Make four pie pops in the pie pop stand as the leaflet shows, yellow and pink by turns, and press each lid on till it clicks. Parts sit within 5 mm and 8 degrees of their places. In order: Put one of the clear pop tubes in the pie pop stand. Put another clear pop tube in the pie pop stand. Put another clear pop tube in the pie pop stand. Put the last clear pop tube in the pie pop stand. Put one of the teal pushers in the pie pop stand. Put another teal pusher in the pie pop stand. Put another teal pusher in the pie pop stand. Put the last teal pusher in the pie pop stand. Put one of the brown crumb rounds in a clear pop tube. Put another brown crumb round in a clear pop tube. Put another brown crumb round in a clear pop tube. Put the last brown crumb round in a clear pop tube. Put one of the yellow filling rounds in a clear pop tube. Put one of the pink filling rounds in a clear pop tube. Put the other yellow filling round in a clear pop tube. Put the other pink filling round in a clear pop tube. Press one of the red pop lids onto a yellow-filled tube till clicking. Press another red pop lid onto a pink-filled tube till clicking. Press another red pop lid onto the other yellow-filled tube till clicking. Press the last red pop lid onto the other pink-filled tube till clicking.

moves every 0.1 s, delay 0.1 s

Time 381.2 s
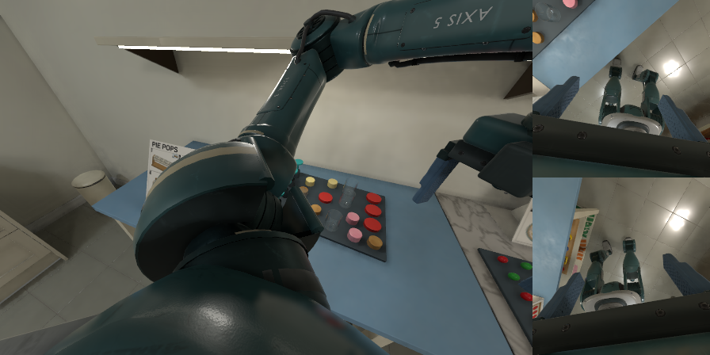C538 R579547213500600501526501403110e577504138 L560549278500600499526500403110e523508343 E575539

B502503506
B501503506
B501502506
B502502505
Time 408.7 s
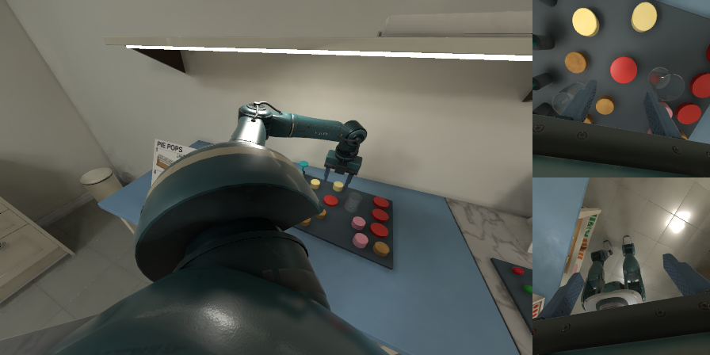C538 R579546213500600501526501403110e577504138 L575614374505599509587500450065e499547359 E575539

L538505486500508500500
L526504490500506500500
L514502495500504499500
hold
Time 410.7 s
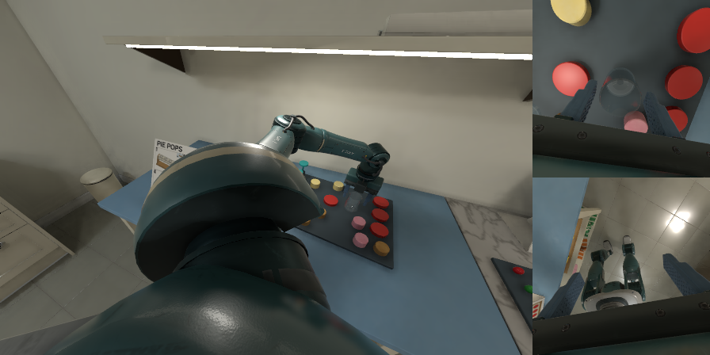C538 R579546213500600501526501403110e577504138 L588628369506599508581500442056e512553356 E575539

hold
hold
hold
hold
L500500500500500500504
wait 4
L500493500
L498485501
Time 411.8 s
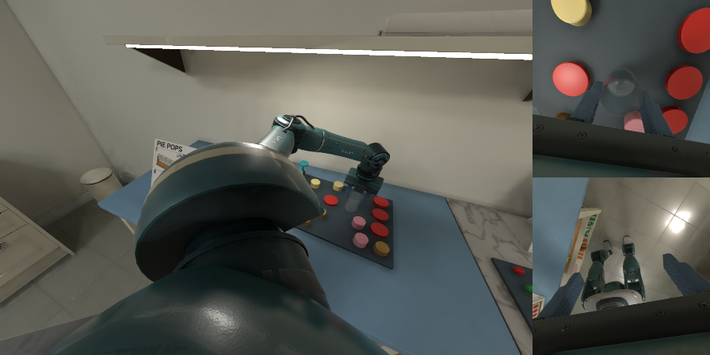C538 R579546213500600501526501403110e577504138 L588628369506599508581500442050e512552356 E575539

L487476505
L474471510500499500500
L462471514500495500500
L456474516500492501500
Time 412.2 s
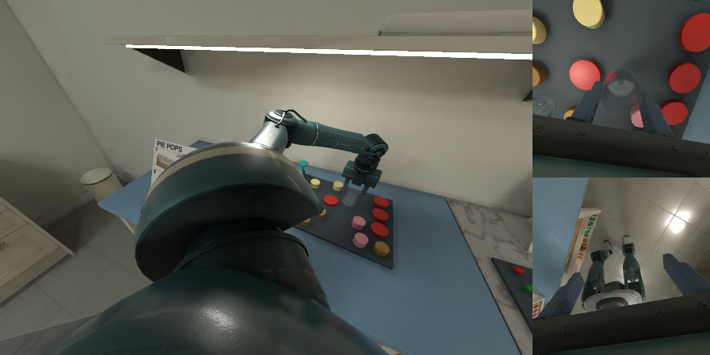C538 R579546213500600501526501403110e577504138 L581617372507599509582500443050e501548359 E575539

L452477518500491501500
L452477519499491500500
L451478519499491500500
L451478518500491501500
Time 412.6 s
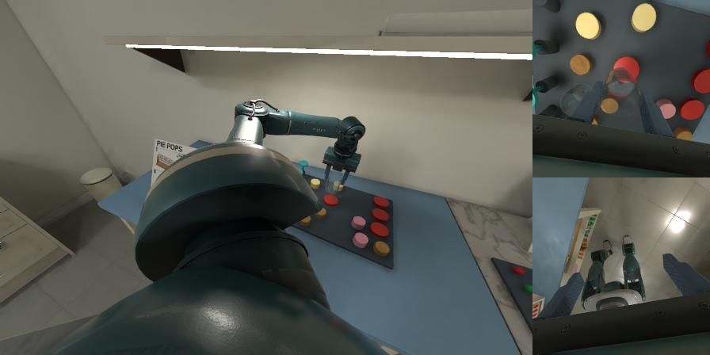C538 R579546213500600501526501403110e577504138 L561608380506599509589499454050e482544359 E575539

L451481518500491501500
L450483519500491500500
L449487519500490500500
L448489519500490500500
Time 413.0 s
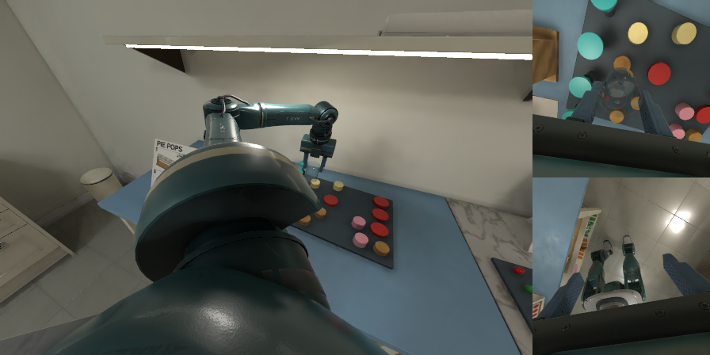C538 R579546213500600501526501403110e577504138 L538600388504599510595499468050e465542356 E575539

L448492519500490501500e465500487
L447494520500490501500e468502486
L447497520500490501500e471501485
L447498519500491500500e473500485
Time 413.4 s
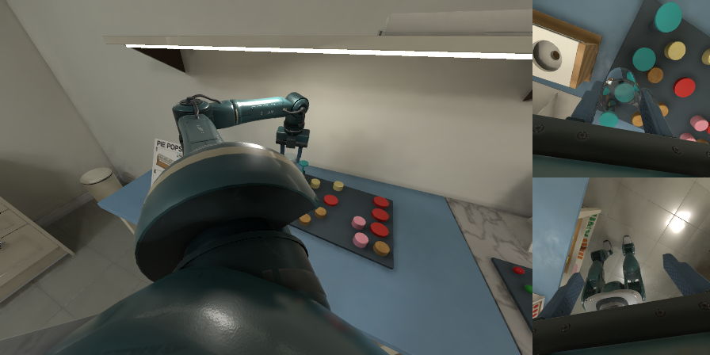C538 R579546213500600501526501403110e577504138 L516598397502599510598500481050e452542350 E575539

L448499519500490500500
L447499519500490500500
L447500520500490501500
L448500520501490501500
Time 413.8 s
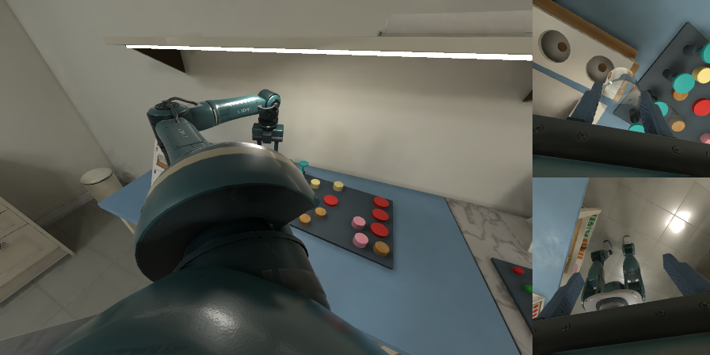C538 R579546213500600501526501403110e577504138 L497598404501600510600499494050e443541344 E575539

L450501518501491501500e488502491
L455501516500492500500
L467501512500494500500
L479501508500496500500
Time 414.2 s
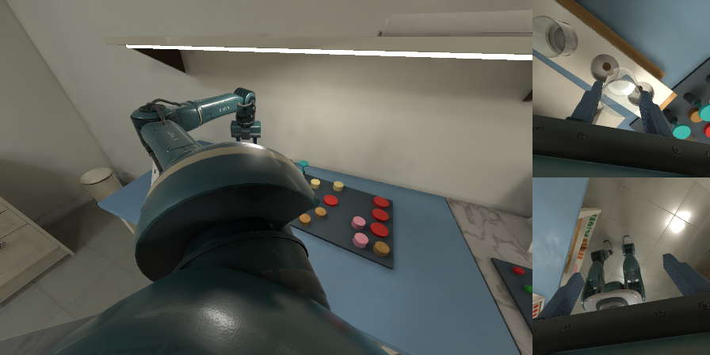C538 R579546213500600501526501403110e577504138 L477598411500600510600499506050e439542341 E575539

L490501503
hold
hold
hold
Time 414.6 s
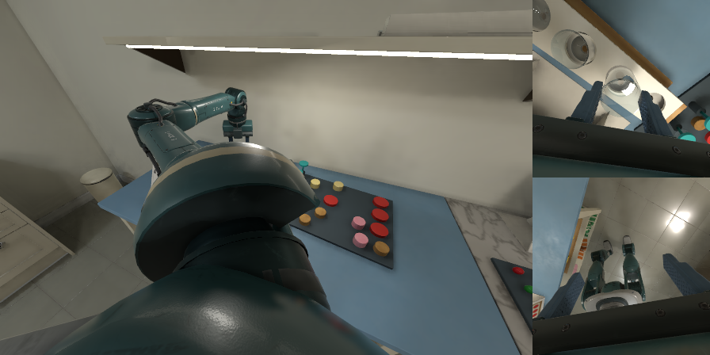C538 R579546213500600501526501403110e577504138 L473598413500599510600499509050e438541340 E575539

hold
L500506500
L499513500
L499520500
L499522500
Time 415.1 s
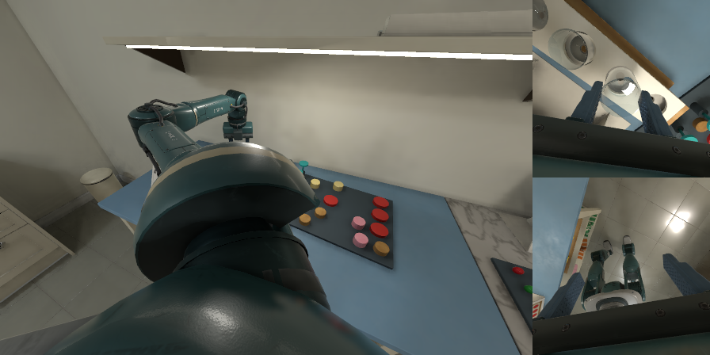C538 R579546213500600501526501403110e577504138 L473603413500599510600499509050e439542340 E575539

L500518500
L500511500
hold
L499501499
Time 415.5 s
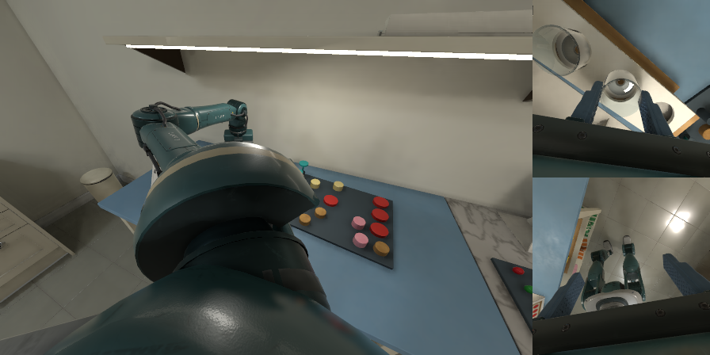C538 R579546213500600501526501403110e577504138 L473608413500599510600499509050e439543341 E575539

hold
hold
L500501500500500501515
hold
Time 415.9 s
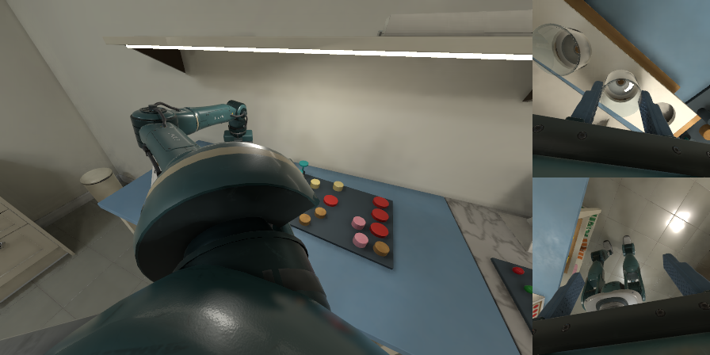C538 R579546213500600501526501403110e577504138 L473608412500599510600499509050e439543340 E575539

hold
hold
L500498500e501505500
L500492500e498503498
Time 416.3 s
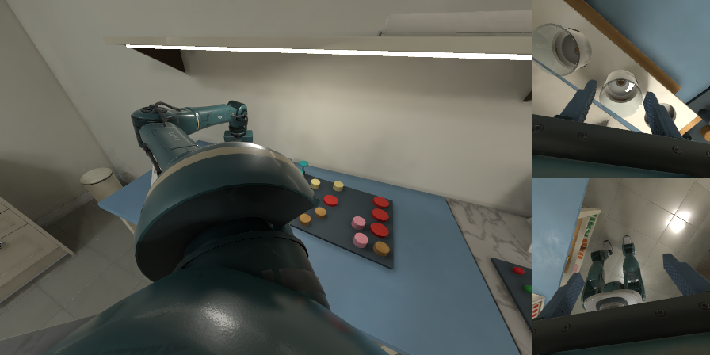C538 R579546213500600501526501403110e577504138 L473609412499599510600500509065e439543341 E575539

L502484500
L510476494
L522474488
L535484480500501500500
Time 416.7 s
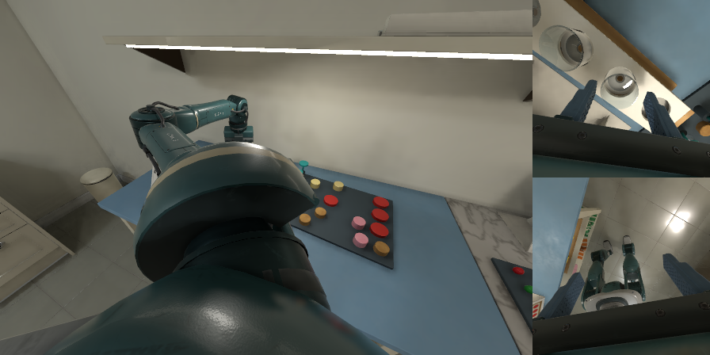C538 R579546213500600501526501403110e577504138 L477600410499599510600500509065e438541340 E575539

L546497474499503500500
L550507472499503500500e508502507
L550511472499503499500e513504511
L549513472498504499500e515503512
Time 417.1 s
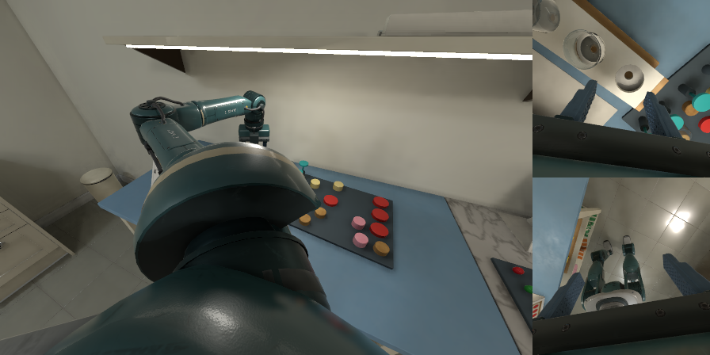C538 R579546213500600501526501403110e577504138 L497601399499600509600500505065e441541343 E575539

L549515471498504500500e517502513
L549517472499503500500
L549517472499503499500
L548517472498504499500
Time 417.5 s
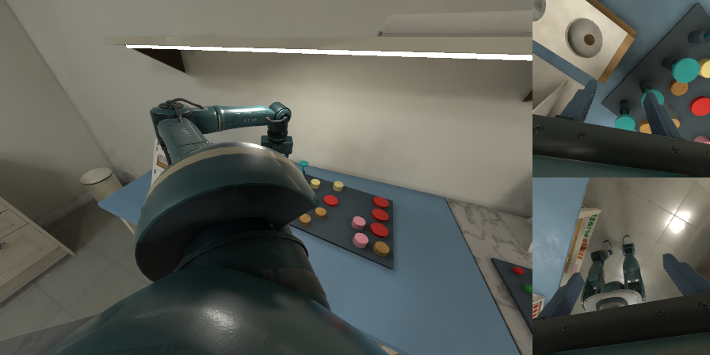C538 R579546213500600501526501403110e577504138 L514606388499600508600501500065e450542349 E575539

L548517472498504500500
L546517473499503500500
L542516475499503500500
L530512482
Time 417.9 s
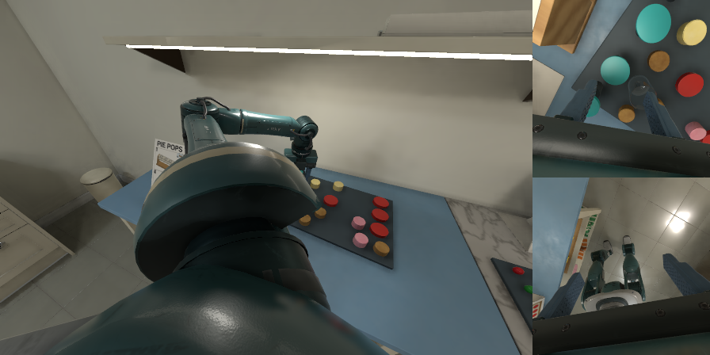C538 R579546213500600501526501403110e577504138 L533613376499600506600501496065e464543355 E575539

L519508489499502499500
L508505495
hold
hold
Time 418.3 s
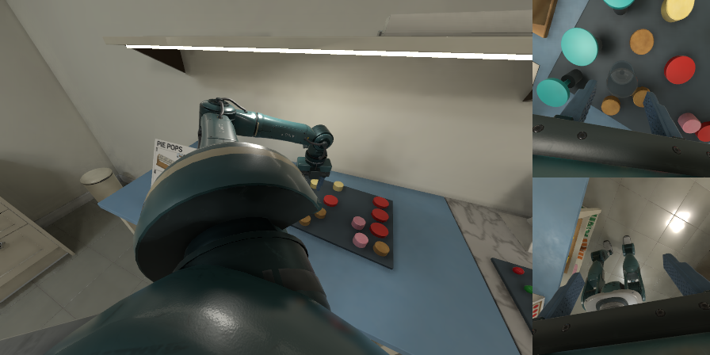C538 R579546213500600501526501403110e577504138 L541616372500600505600501493065e469543357 E575539

hold
L501504501
L501510501
L500519501
L500524501
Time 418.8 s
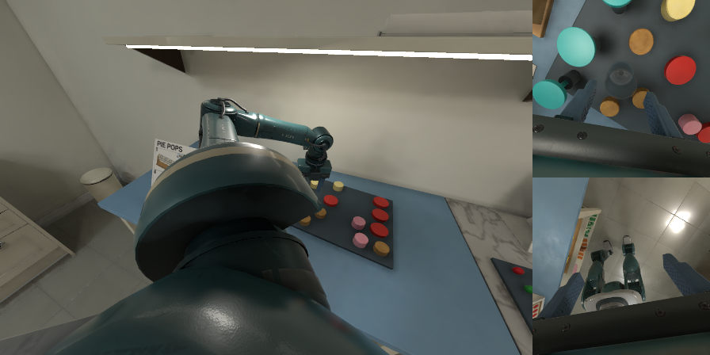C538 R579546213500600501526501403110e577504138 L541619372500600505600500493065e470543357 E575539

L500523500
L500518500
L500511500
L500505500
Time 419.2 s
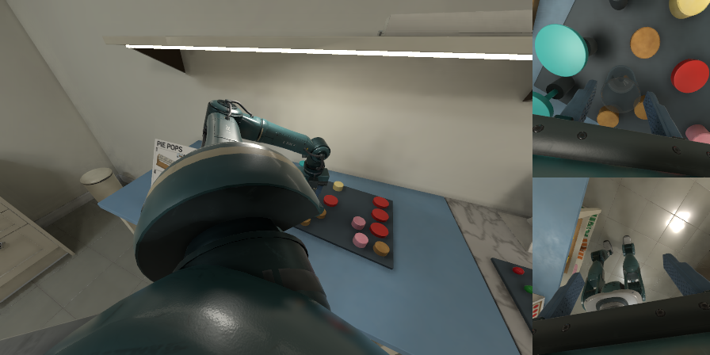C538 R579546213500600501526501403110e577504138 L541628373500600505600500493065e472544358 E575539

L500502500
hold
hold
L500500500500500500478
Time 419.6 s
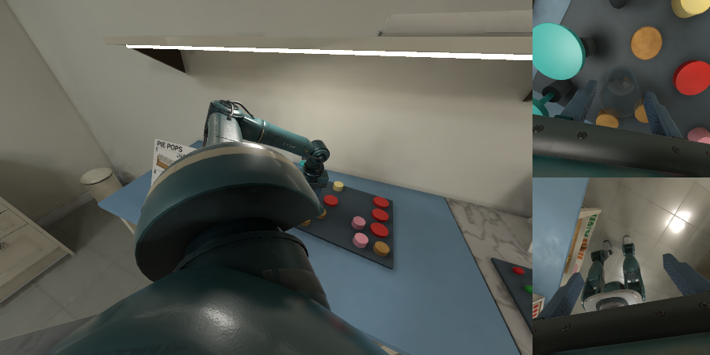C538 R579546213500600501526501403110e577504138 L541629373500600505600500493065e472544358 E575539

hold
hold
hold
hold
